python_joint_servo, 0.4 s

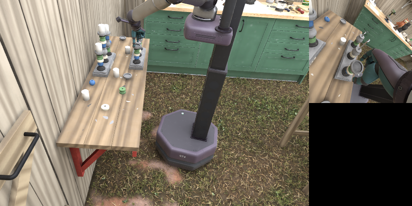R joints -66 76 -59 105 37 44 87, 464 45 990, 1 0 -100, 2 -100 0, 42, tips 15 7 124, 15 85 125, 7 43 74, -10 40 66, -21 39 60. Torso joints 889. Base. Camera 32 1362 1625, 16 -75 -64, -97 -25 6
arm.servo_j([-1.160, 1.324, -1.026, 1.829, 0.646, 0.768, 1.523])
arm.gripper.move(0.042)
arm.move_thumb(0.015, 0.007, 0.124)
arm.move_index(0.015, 0.085, 0.125)
arm.move_middle(0.007, 0.043, 0.074)
arm.move_ring(-0.010, 0.040, 0.066)
arm.move_little(-0.021, 0.039, 0.060)
torso.move(0.889)
base.move(0.000, 0.000, 0.000)

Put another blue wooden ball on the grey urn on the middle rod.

arm.servo_j([-1.282, 1.332, -1.021, 1.773, 0.644, 0.638, 1.472])
arm.gripper.move(0.035)
arm.move_thumb(0.015, 0.014, 0.124)
arm.move_index(0.015, 0.077, 0.125)
arm.move_ring(-0.010, 0.040, 0.065)
arm.move_little(-0.021, 0.039, 0.059)
